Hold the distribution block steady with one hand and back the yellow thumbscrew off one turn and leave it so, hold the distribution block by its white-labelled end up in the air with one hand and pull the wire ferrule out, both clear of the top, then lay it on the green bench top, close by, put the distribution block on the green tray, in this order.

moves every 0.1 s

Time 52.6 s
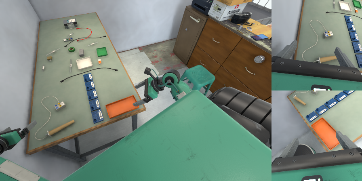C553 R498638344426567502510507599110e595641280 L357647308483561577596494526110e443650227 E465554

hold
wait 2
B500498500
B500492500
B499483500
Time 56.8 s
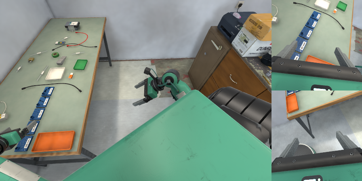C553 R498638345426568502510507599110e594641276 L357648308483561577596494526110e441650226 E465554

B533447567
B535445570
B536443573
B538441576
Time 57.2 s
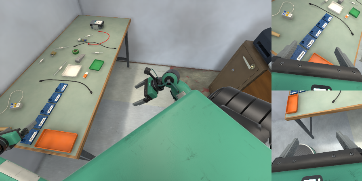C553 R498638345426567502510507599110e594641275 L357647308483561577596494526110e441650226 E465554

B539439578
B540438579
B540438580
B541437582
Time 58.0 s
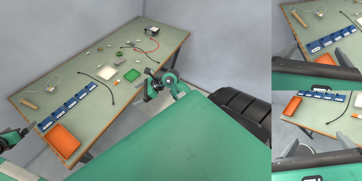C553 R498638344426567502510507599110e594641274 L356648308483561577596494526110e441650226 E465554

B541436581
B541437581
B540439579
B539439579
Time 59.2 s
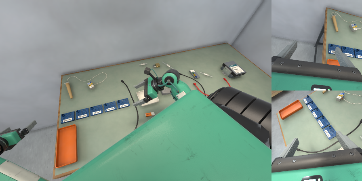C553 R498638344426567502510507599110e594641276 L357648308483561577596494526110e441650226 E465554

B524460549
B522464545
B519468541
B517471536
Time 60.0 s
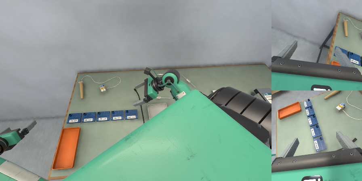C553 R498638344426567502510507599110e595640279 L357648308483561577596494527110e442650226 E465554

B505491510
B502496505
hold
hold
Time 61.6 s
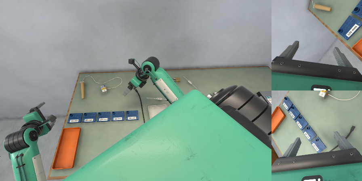C553 R488646360451587499548528583088e577643305 L385647326478559578518581444095e427652204 E465554

R485507517493512491500e483493530 L535503523489530542500
R484508517493513491490e486489532 L535503524489530541493
R483508517493513491500e486488532 L535504524489529541500
R483508517494514492489e484487531 L535505524489529542493
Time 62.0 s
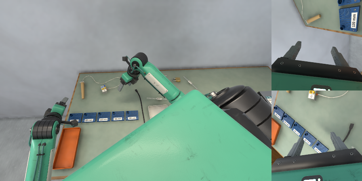C553 R481650368462593497566529569068e570639318 L400649337476557579445559441081e412648205 E465554

R482508517495514492500e486486531 L535507524488529542500
R482508516495514492488e484484531 L534507524488529542493
R481508516495514492500e480485527 L533508523488529542500
R480509516496514492489e478486524 L533509523487529541493
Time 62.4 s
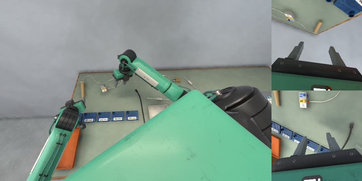C553 R474654375473596496582525551045e564633330 L414653347475555579405501469067e400642215 E465554

R479509515496515493500e476487522 L532509522487528541500
R479509515497515493490e475486521 L531510522487528542495
R480509514497515493500e473488516 L530511522487528542500
R480509513498516493492e472489514 L528512522486528542496
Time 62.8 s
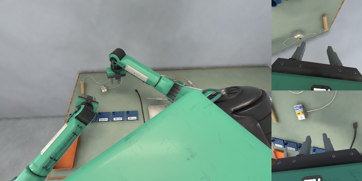C553 R465659382483598496594517530026e554627339 L427658357473554580420441513058e393634232 E465554

R480510512498516494500e472488514 L526513520486528543500
R480509512499516494495e473487513 L525514519486528543500
R480509511499516494500e470490509 L523515519486527542500
R480510509499516495500e468493504 L521516518485527542500
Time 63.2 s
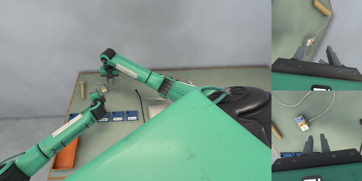C553 R457663388492600497599509506021e542622344 L437665365472553580482415549058e392623250 E465554

R480510507500516495500e471491504 L518516516485527543500
R481510506501516495500e474488506 L516516515485526542497
R483509505501516496500 L513517513486525540500
R484508503501515497500 L510517512486524539500
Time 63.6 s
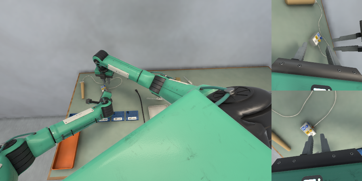C553 R449669391498600498598502483021e531619345 L443673372470551581552438559055e396613266 E465554

R486508501501514498500 L507516510487522536500
R487507500501513499500e483494500 L505514508488519532500
R490507499501512499500e488492503 L503513505489517528500
R492506499501511499500e489494502 L502511504491515524500
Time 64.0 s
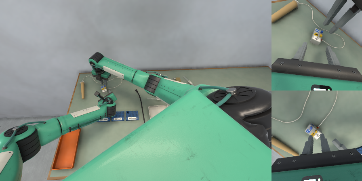C553 R444672391500600499594500465021e525617345 L445679376469550581586479546055e402606276 E465554

R493505497501509500500 L500509503492512520500
R494503496501507500500 L499508502494509516500
R497501497 L500504500496506509500
L500500499499502503500
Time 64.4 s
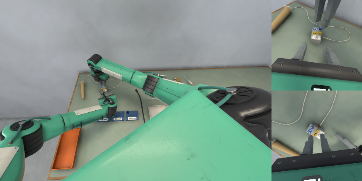C553 R442674391500600500590500457021e523617344 L445682377469550581593500536055e406603279 E465554

R500499499500500500500
hold
L500499499500500500500
hold
R500498498
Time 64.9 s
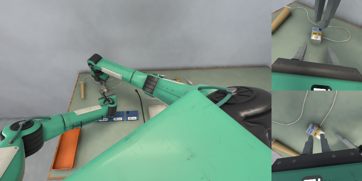C553 R442674391500600500590500457021e523617344 L445682377468550581593500536055e406603280 E465554

R500497497
hold
hold
hold
R501505499 L496503505
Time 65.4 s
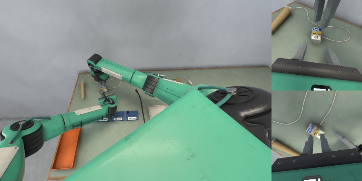C553 R442673390500600500590500457021e523617344 L445682377468550581593500536055e406603280 E465554

R502510499 L492506512500499500497
R503512499 L490507515
R502510499 L491507514
R502509499 L493506511
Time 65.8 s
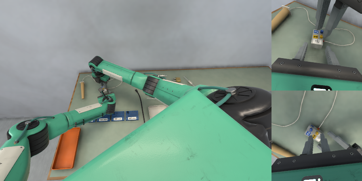C553 R443678391500600500590500457021e523618343 L441685383468550580593500537052e410605280 E465554

R501506499 L496503507
R501503499 L497501503
R500500498
hold
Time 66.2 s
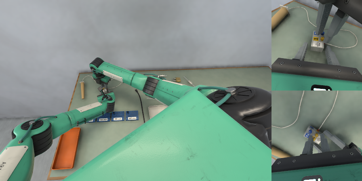C553 R443680391500600500590500457021e523619343 L440687386468550580593500537052e412605281 E465554

L500498498500500500460
R500498499500501500500 L500498499500500500460
L500499499500500500460
L500499499500500500490
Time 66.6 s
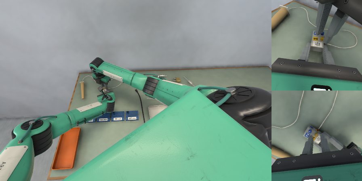C553 R443680391500600500590500456021e523619343 L440686386468550580593500537034e412605281 E465554

L500499498500500500490
L500499498500500500490
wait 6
L499498498
hold
hold
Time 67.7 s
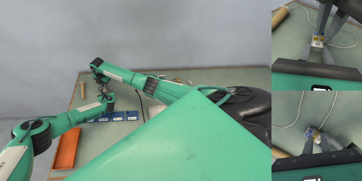C553 R443680391500600500590500456021e523619343 L440686385468550580593500537034e412605281 E465554

hold
R499503498501500500500
R499506498
R499507498
R500505499
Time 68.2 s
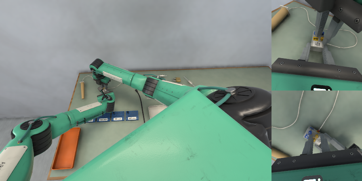C553 R443683391500600500590500456021e522619342 L440686386468550580593500537034e412605281 E465554

R500503498 L500499498
R500501498
hold
hold
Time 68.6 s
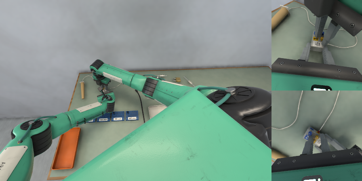C553 R443684390500600500590500456021e522619342 L440686385468550580593500537034e412605281 E465554

R500499499500500500479
hold
hold
hold
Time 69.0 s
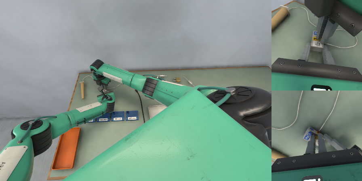C553 R443684391500600500590500456008e522619342 L440686385468550580593500537034e412605281 E465554

R500499498500493500500
R500499498500480500500
R501499498501465500500
R501499499501453500500
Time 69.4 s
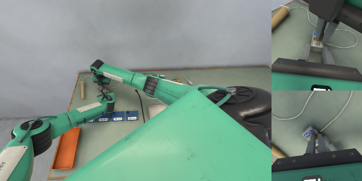C553 R443684390500600501600500492008e523618344 L440686385468550580593500537034e412605281 E465554

R502499499500447499500
R502499499501445499500e500492507
R502499499501445500500
R501499499500446500500
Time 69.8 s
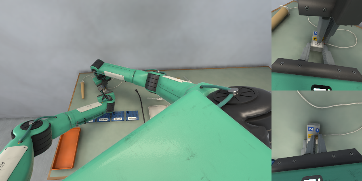C553 R444684391500600500575500566008e525614347 L440687385468550580593500537034e412605281 E465554

R501499499500453499500
R501499500501464499500
R501499499501477500510
R501500499500490500508
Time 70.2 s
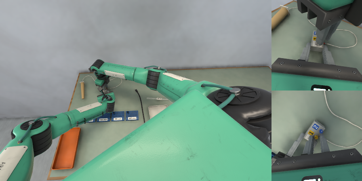C553 R444684391500600500538500593018e526611350 L440686385468550580593500537034e412605281 E465554

R500499499
R499498499
R499498499501513500500
R499498498500534500500
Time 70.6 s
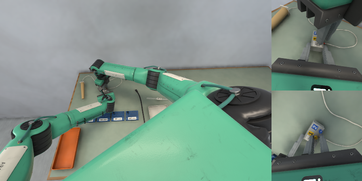C553 R444684391500600501549500587016e526611350 L440686385468550580593500537034e412605281 E465554

R499499497500550500500e493510490
R499499497500555500500
R499499497500556500500
R498498498500556501500
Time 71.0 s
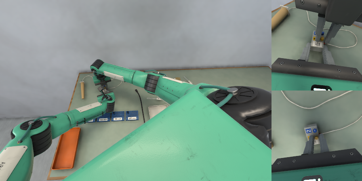C553 R443684390500600500597500525016e524615346 L440686385468550580593500537034e412605281 E465554

R499499498500556501500
R499499499500556500500
R499499499500543500500e489506490
R499499498500522500500
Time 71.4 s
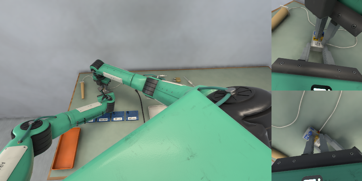C553 R443684390500600500590500457016e522619342 L440687385468550580593500537034e412605281 E465554

hold
R500499499
R500499499500499500483
hold
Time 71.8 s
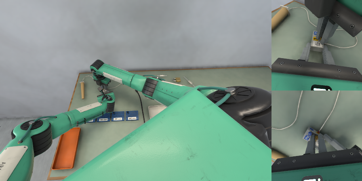C553 R443684390500600500590500456009e522620342 L440687385468550580593500537034e412605281 E465554

hold
hold
R500498499500493500500
R500498498501480500500
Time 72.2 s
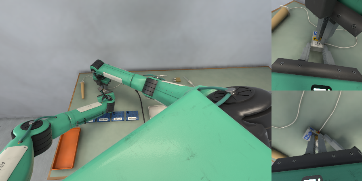C553 R443684391500600500593500463008e522619342 L440687385468550580593500537034e412605281 E465554

R501498498501465500500
R501498498501453499500
R501498499500447499500
R501499499500445500500
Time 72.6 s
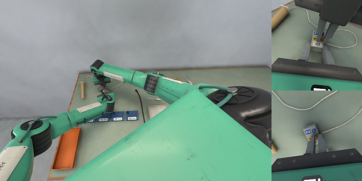C553 R443684390500600500595500532008e524616346 L440687385468550580593500537034e412605281 E465554

R502499499500445500500e501492507
R502499499501447500500
R501499499501453499500
R501499500501464499500
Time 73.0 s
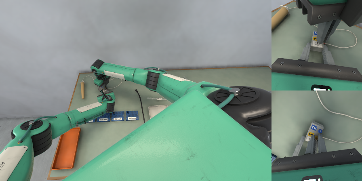C553 R443684391500600500550500587008e525613349 L440687385468550580593500537034e412605281 E465554

R501499500500477500500
R501499499500490500500
hold
hold
R500499499501500500510
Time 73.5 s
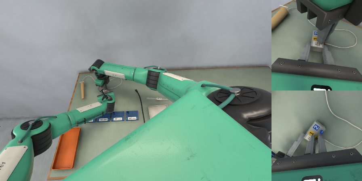C553 R444684391500600500537500593008e526611350 L440687385468550580593500537034e412605281 E465554

R500499499501500500508
hold
hold
R500498498500512500500
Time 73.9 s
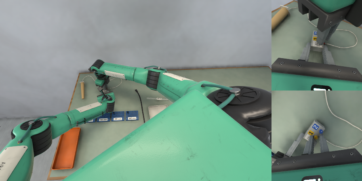C553 R444684391500600501537499593016e526611350 L440687385468550580593500537034e412605281 E465554

R499498497500533500500
R499499497499549500500
R499499497499554500500e491510490
R499499498500554500500
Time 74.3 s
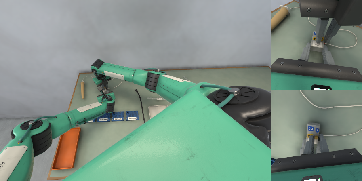C553 R444684391500600500584500554016e525614347 L440686385468550580593500537034e412605281 E465554

R498499498500554500500
R499499498500554500500
R499498499500554500500
R499498499500543500500
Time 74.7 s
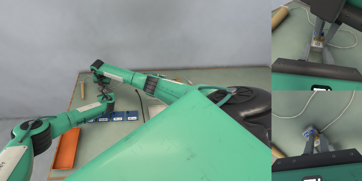C553 R443684391500600500598500478016e523618344 L440686385468550580593500537034e412605281 E465554

R499499499500521500500
R500499499
R500499499501500500500
R501499499501500500483
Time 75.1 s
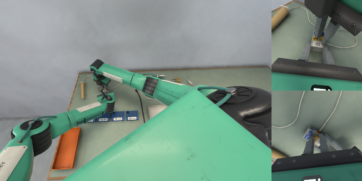C553 R443684391500600500592500460016e522618343 L440686385468550580593500537034e412605281 E465554

hold
R500498499
hold
R500498498500493500500e495499498
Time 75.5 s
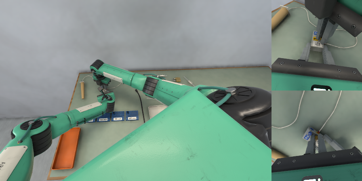C553 R443684391500600501592500460008e523619343 L440686385468550580593500537034e412605281 E465554

R500498498500481500500
R501498498500467500500
R501498499500456500500
R501498499501449500500
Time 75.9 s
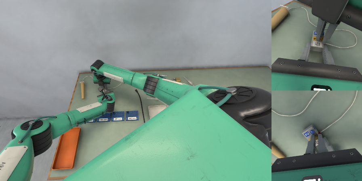C553 R443684391500600500600500503008e524617345 L440687385468550580593500537034e412605281 E465554

R501499499501448500500
R502498499501449499500
R501498499501449499500e498493506
R501499499500455499500
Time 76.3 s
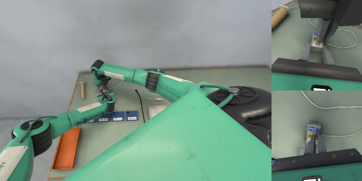C553 R444684391500600500570500571008e525613348 L440687385468550581593500537034e412605281 E465554

R501499499500466500500
R501499499501479500510
R501499499501490500509
hold
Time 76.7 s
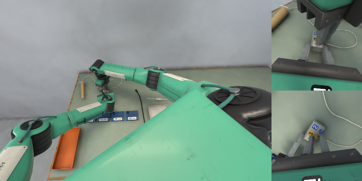C553 R444684391500600501541500591017e526612350 L440686385468550580593500537034e412605281 E465554

hold
R499498498500512500500
R499498498500533500500
R499499497499547500500
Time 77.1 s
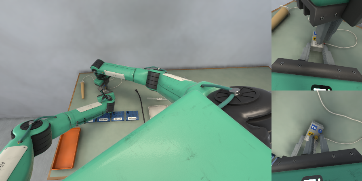C553 R444684391500600501560500580017e526613349 L440686385468550580593500537034e412605281 E465554

R499499497499552500500
R499499498500553500500e492509490
R499499499500553500500
R499499498500552500500
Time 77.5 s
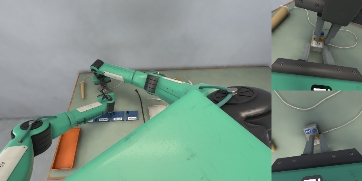C553 R443684390500600500599500516017e524616345 L440686385468550580593500537034e412605281 E465554

R499498499500553500500
R499499498500542500500
R499499498500520500500
hold
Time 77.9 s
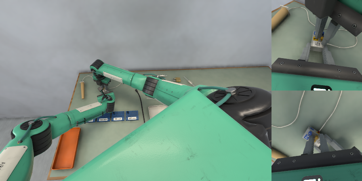C553 R443684390500600500592500460017e522619343 L440686385468550580593500537034e412605281 E465554

hold
R500499499501500500483
hold
hold
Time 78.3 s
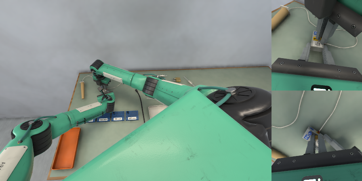C553 R443684390500600501592500460008e522619343 L440686385468550580593500537034e412605281 E465554

hold
R501498499500493500500
R501498499500481500500
R501499499500467500500e498495503
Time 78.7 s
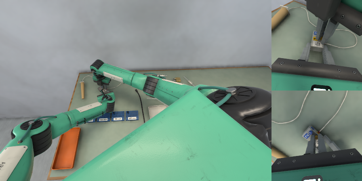C553 R443684390500600500598500478008e523618344 L440686385468550580593500537034e412605281 E465554

R501499499501456500500
R501499498501450500500
R501499499501448499500
R501499499501447499500
